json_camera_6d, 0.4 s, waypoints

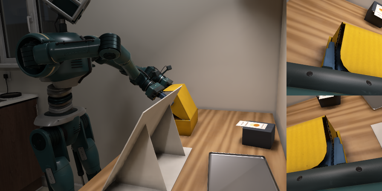R 134 32 1205, 79 57 -20, -39 23 -89, 2. L 209 -14 1405, 83 55 -14, -27 17 -95, 2. Base. Camera 431, -4 -98 -20
{"right": {"position": [0.134, 0.032, 1.205], "rotation": [0.464, -0.788, -0.405, -0.392, 0.228, -0.891], "gripper": 0.002}, "left": {"position": [0.209, -0.014, 1.405], "rotation": [0.496, -0.821, -0.283, -0.267, 0.165, -0.949], "gripper": 0.002}, "base": [0.000, 0.000, 0.000]}

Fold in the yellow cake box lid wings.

{"right": {"position": [0.118, 0.057, 1.216], "rotation": [0.283, -0.889, -0.359, -0.383, 0.238, -0.893], "gripper": 0.000}, "left": {"position": [0.195, 0.013, 1.417], "rotation": [0.319, -0.915, -0.248, -0.278, 0.160, -0.947], "gripper": 0.000}, "base": [0.000, 0.000, 0.000]}
